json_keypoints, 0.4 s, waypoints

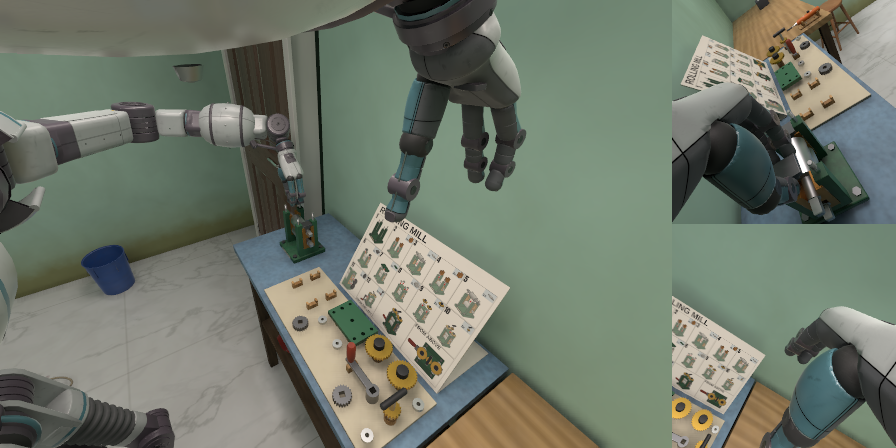R 578 -380 567, 0 0 -100, 100 0 0, 119, tips 21 -14 152, 30 130 154, 6 130 155. L 705 318 195, -1 -5 -100, 3 100 -5, 23, tips 22 -37 153, 34 -80 154, 9 -80 154. Camera 311 -566 721, 46 70 -56, 83 -55 -1
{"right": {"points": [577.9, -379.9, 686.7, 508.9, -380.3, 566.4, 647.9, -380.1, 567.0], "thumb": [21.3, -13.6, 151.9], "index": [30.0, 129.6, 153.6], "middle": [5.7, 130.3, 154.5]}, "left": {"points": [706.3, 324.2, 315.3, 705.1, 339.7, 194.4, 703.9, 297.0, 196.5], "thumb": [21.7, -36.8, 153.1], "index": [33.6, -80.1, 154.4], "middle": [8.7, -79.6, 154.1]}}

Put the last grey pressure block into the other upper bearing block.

{"right": {"points": [578.1, -380.7, 686.0, 509.0, -381.1, 565.8, 648.0, -380.9, 566.2], "thumb": [21.2, -13.5, 151.9]}, "left": {"points": [705.4, 322.8, 289.7, 704.3, 331.6, 169.2, 703.4, 303.6, 170.4], "thumb": [23.4, -53.8, 148.3], "index": [32.6, -72.6, 152.4], "middle": [8.5, -71.7, 151.2]}}
